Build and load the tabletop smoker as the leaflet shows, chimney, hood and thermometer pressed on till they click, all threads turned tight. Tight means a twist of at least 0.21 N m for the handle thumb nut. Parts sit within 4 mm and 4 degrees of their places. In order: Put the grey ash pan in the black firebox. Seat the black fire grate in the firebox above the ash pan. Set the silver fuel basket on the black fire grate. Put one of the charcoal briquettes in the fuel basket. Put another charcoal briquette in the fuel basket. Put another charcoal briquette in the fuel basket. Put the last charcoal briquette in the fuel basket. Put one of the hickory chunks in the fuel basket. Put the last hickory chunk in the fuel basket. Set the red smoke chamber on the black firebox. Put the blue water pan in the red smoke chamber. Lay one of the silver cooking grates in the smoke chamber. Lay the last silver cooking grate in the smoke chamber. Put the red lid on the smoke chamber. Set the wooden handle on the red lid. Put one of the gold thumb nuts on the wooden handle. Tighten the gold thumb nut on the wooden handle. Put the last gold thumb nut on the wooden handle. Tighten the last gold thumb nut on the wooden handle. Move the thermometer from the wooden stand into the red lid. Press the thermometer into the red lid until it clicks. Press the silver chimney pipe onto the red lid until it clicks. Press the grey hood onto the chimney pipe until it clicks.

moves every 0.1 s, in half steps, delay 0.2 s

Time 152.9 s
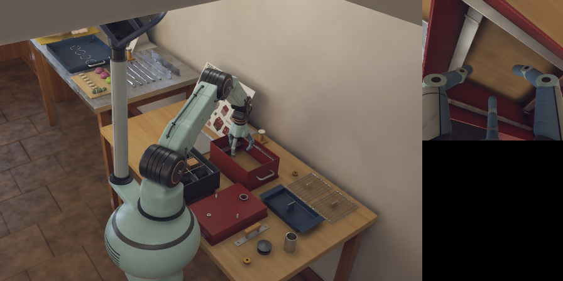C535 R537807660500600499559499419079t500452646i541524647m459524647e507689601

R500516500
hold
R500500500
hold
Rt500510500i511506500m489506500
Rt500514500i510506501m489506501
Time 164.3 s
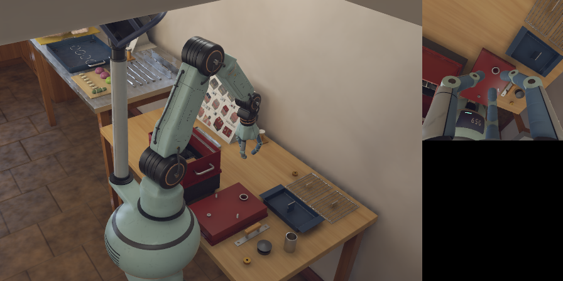C535 R547764598507600504559500419033t500475647i521512646m479512646e499639554

R617530447503500495500
R612540451503500495500
R606558455
R592578459500500496500
R572594468501500494500
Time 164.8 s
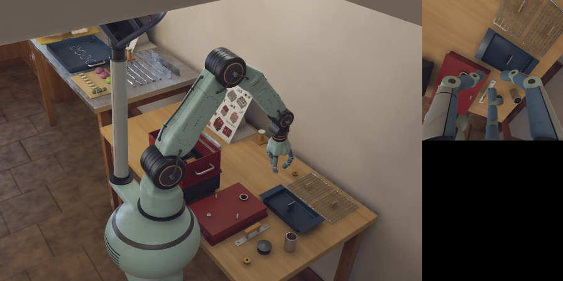C535 R578773585509599507559500419033t500475647i521512646m479512646e518649552

R551610477
R530606487
R515586492501500498500
R505554498
R500526500
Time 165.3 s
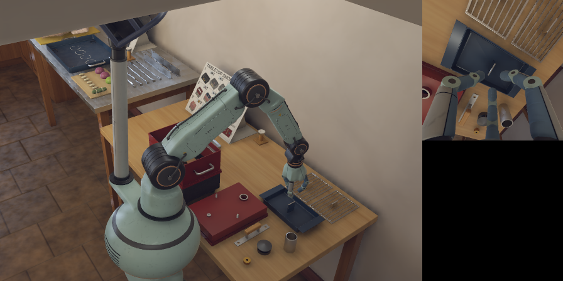C535 R590799579511599508559500419033t500475647i521512646m479512646e535667555

hold
hold
R500500500
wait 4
R501518498t500506500i496498500m504498500
R502538496
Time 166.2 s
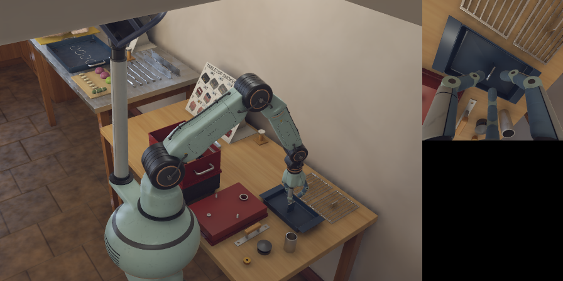C535 R590802579511599508559500419033t500475647i521512646m479512646e536669555

R502548496t500506500i496498500m504498500
R501546498t500506500i496498500m504498500
R498536499t500506500i496498500m504498500
R498524499t500506500i496497500m504498500
R500510500t500506500i496497500m505498500
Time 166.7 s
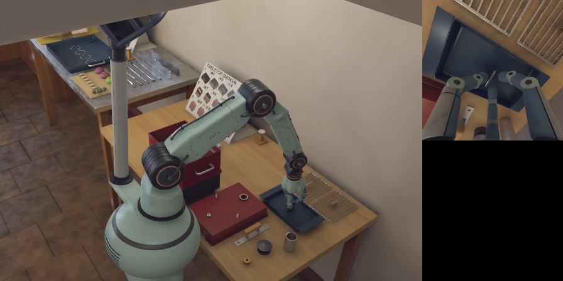C535 R591812578511599508559500419020t500484647i516510647m484509647e541677557

Rt500504500i496497500m504498500
R500500500t500500499i496498500m505497500
Ri495498500m505497500
Ri495497500m503498500
Ri495497500m500500499
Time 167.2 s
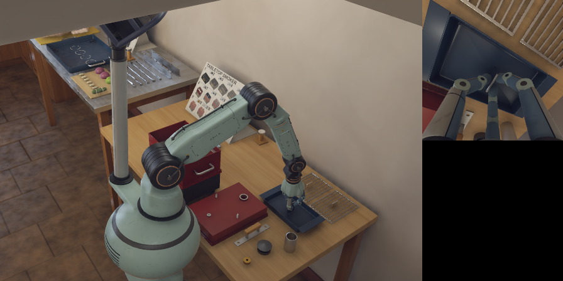C535 R591814578511599508559500419009t500488647i511507647m489506647e541678557

Ri495496499
Rt500506497i492495495m509494495
Rt500516491i480488484m522487486
Rt500525484i471482472m531482474
Rt500526482i470482470m531482471
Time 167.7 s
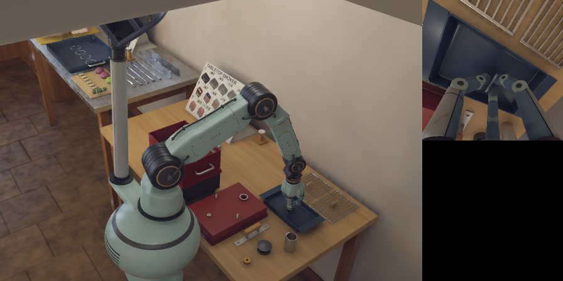C535 R591814578511599508559500419002t500488646i505504647m493505646e541678557

Rt500525483m530482472
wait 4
R500496500
hold
R499496502
hold
hold
R500482500
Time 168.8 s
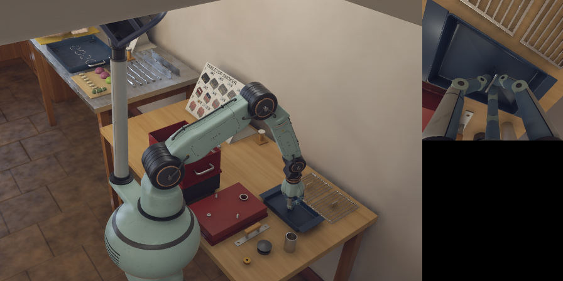C535 R590814579511599508559500419000t500489645i505503645m495503645e541678557

R500462500
R500432500
R500406500
R498380499
R498372499
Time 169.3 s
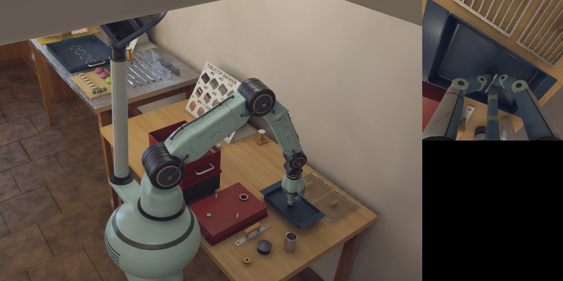C535 R591804579512599508559500419000t500489645i505503645m495503645e536668555

R498372499
R497370501500498500500
R488374505498490499500
R476374510497480501500
R458390519495466502500i471482471
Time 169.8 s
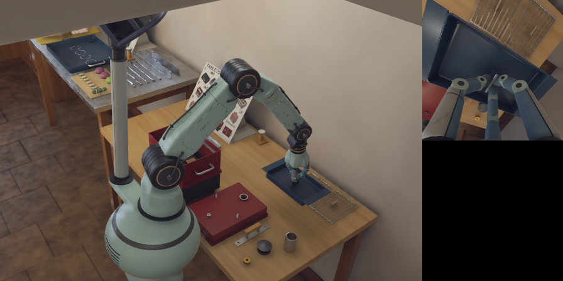C535 R590770579512599508560499420000t500489645i505503645m495503645e520649549

R441414525493454501500
R429442530490446502500
R427468531492444502500
R427486531492442502500
R428494529492442502500
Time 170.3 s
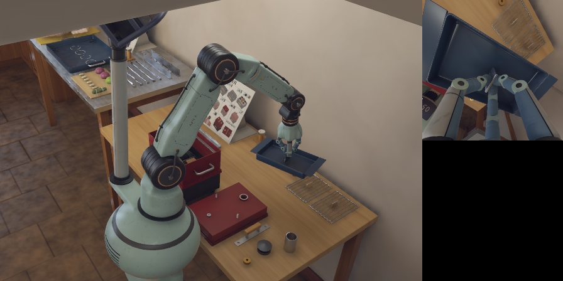C535 R576748584510599506585495448000t500489645i505503645m495503645e503639546

R428498529494442503500
R425496530494442503500
R425496530494442503500
R428496529495442504500
R428496529495444504500
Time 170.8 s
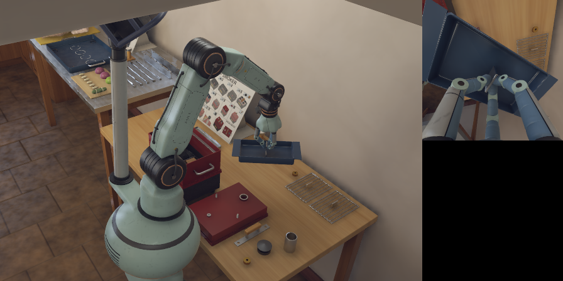C535 R556747592506600503600494500000t500489645i505503645m495503645e494635547

R428496529495444504500
R428496529497444505500
R428496529497442505500
R428496529497444505500
R428496529497444505500
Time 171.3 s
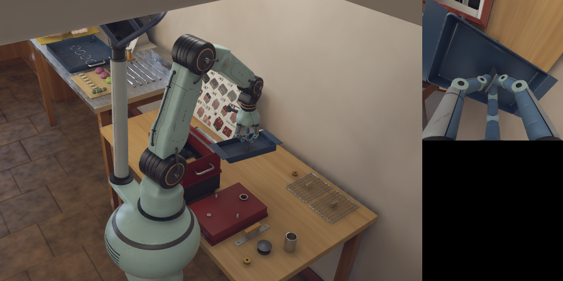C535 R536746600502600500586498552000t500489645i505503645m495503645e487633547

R428494529499444506500
R429496528498444508500
R428496529498444508500
R427496531499442506500
R428496529501444507500
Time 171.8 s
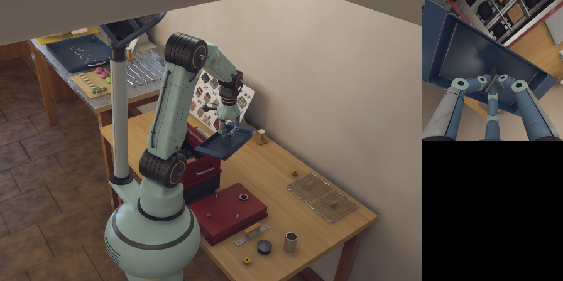C535 R516746608498600497547504588000t500489645i505503645m495503645e482632548

R428496529500444509500
R430496529500444509500
R429496530502444508500
R429496530502444508500
R429496530502444508500
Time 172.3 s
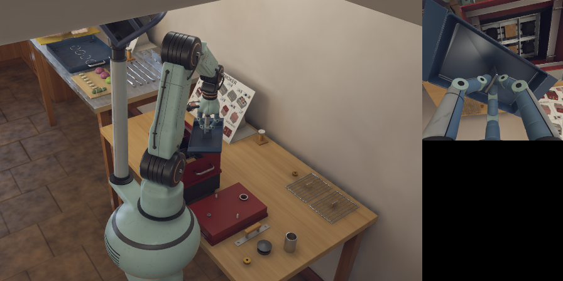C535 R496745615494600494495505600000t500489645i505503645m495503645e478632551

R430496529502444510500
R434498526502448510500
R450516521502462508500
R471532512502478505500
R488524505501490503500
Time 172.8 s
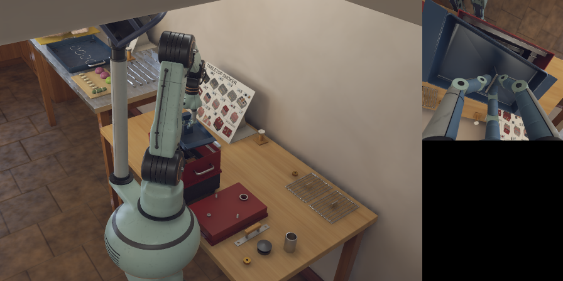C535 R477745623490599492447502585000t500489645i505503645m495503645e475634558

hold
hold
hold
hold
hold
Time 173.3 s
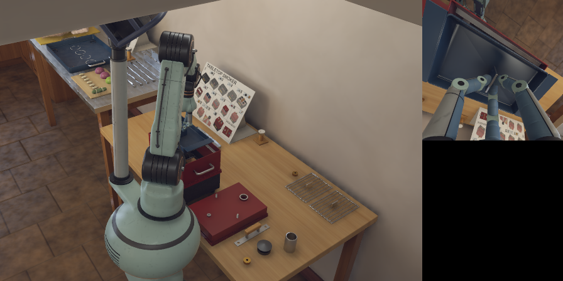C535 R474750624489599491441501581000t500489645i505503645m495503645e475635560

R500498500
R500500500
hold
hold
hold
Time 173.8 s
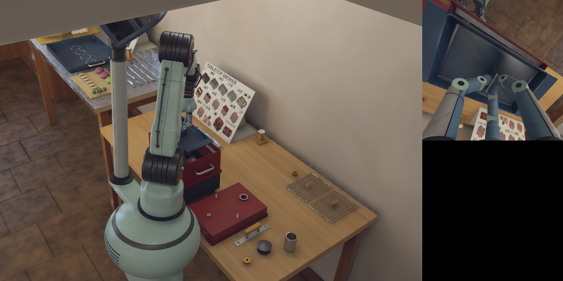C535 R474750624489599491441500581000t500489645i505503645m495503645e475635560

R502518501503502499500
R504540502
R504558502503502499500
R502566501
R501572498
R500570500
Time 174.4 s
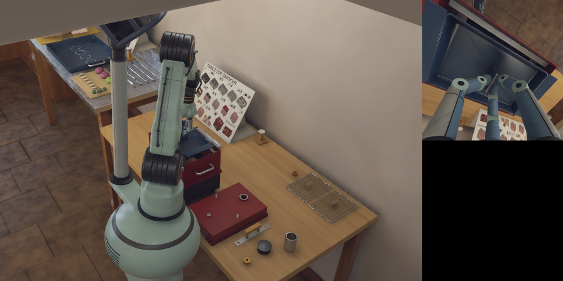C535 R475760624489599493442499582000t500489645i505503645m495503645e476639567

R500564500
R501556498
R501538498
R498524499
R500510500
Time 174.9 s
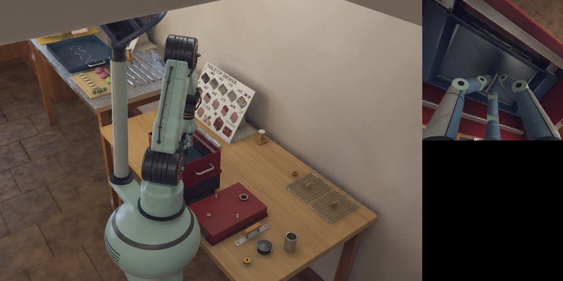C535 R475778624489599493442499582000t500489645i505503645m495503645e478646578

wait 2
R500500500t500519489i476486480m523486481
Rt500507497i491495495m509495495
Rt500499500i501500500m499500500
Rt500497500i503501500m497501500
Rt500495499i504502499m496502499
Rt500490500i510505500m490505500
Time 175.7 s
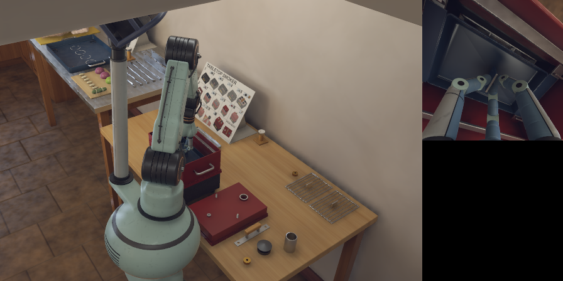C535 R475780624489599493442499582003t500488646i506504646m494505646e478646579

Rt500491501i512506500m489506501
Rt500496501i509505501m491504502
Ri504502501
R500490500m499500501
R500468500
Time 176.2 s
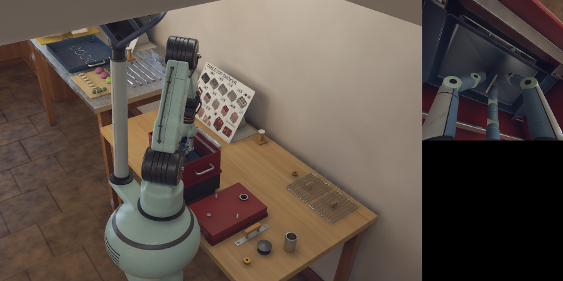C535 R475780624489599493442499582026t500478646i518510646m482510646e478646579

R503440499500502500500
R511408497498506499500
R532394492499518497500
R565404485498536495500
R596432477498552492500
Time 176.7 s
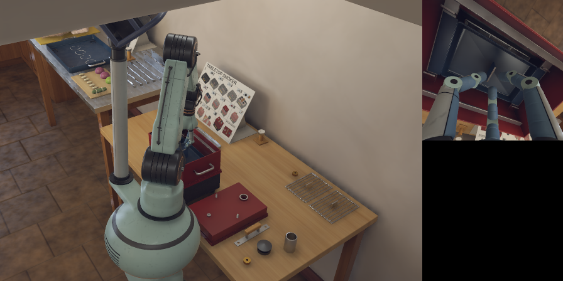C535 R477764624490599494445500584026t500479646i518510647m482510647e477638566

R619474473498564490500
R629510471498570490500
R629532471498570490500
R629540471498570490500
R627544470501570489500
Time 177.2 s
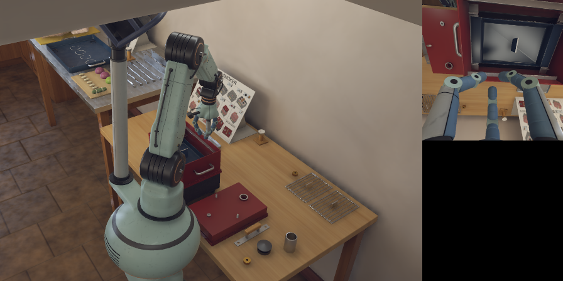C535 R505755618494600498496502600026t500479646i518510647m482510647e485636558

R628546469503572490500
R628544469505570491500
R630544470505570491500
R627544470505570491500
R627544470506570492500
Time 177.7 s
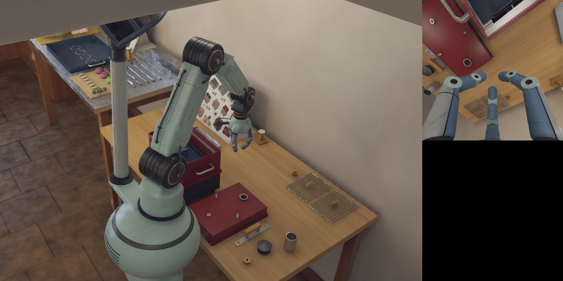C535 R540766610500600502558498582026t500479646i518510647m482510647e501643562

R628544469508570493500
R628546469509570496500
R627546470509570496500
R627544470510570494500
R630544470512570495500
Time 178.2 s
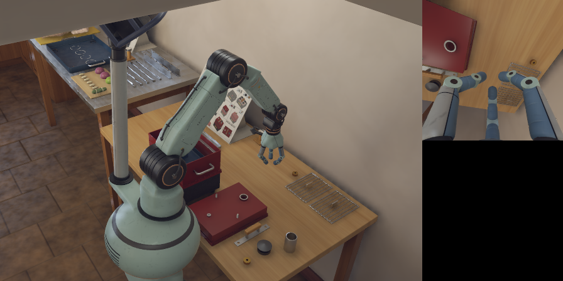C535 R574777602506600506595492530026t500479646i518510647m482510647e521656562

R627544470513568498500
R627546470513568498500
R627546470514570496500
R627546470515570497500
R625550469516568500500
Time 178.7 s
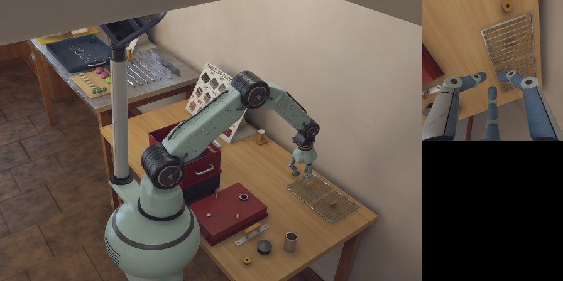C535 R608789595513599510594491466026t500479646i518510647m482510647e539676559

R620556471516564500500
R596564477514552499500
R557568487508530498500
R525556495504514497500
R507530499
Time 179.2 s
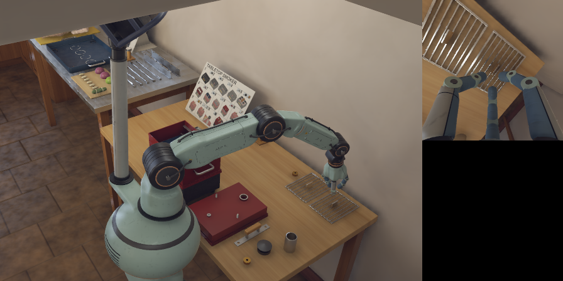C535 R638803588518597514562500421026t500479646i518510647m482510647e552706554

R502510501
hold
hold
hold
R500502500t500497500i503502500m497502500
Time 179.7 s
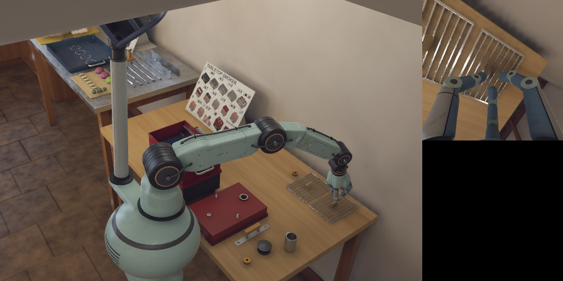C535 R640808588520597514559500419026t500479646i518510647m482510647e553710554

hold
R500502500
hold
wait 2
R499518497t500504500i495497500m505497500
R500536496
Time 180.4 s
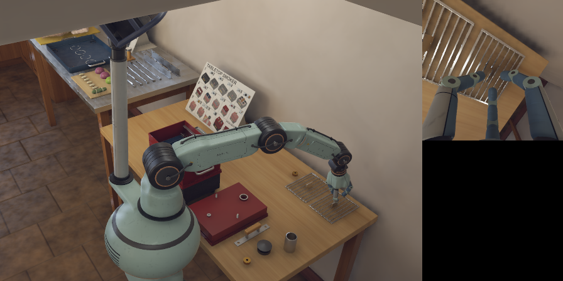C535 R640808588520597514559500419032t500476646i521512647m479512647e553710554

R502546496t500504501i495497500m505497500
R501542498t500504500i495497499m505497499
R500536500t500505500i495497500m505497500
R500526500t500506500i495497500m505497500
Rt500505500i496498500m504498500
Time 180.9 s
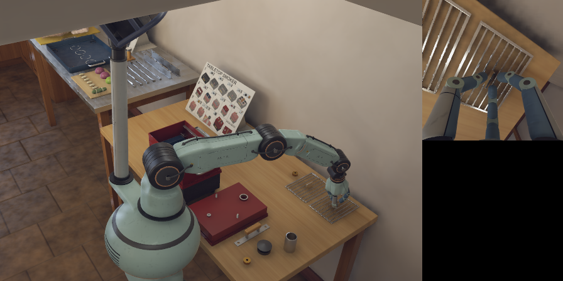C535 R640819587520597514559500419017t500482647i514508647m486508647e553719554

R500504500t500505500i495497500m505497500
Rt500505500i495497500m505497500
Rt500500499i495497500m505497500
Ri495497499m501500499
Rt500508496i492495495m508495495
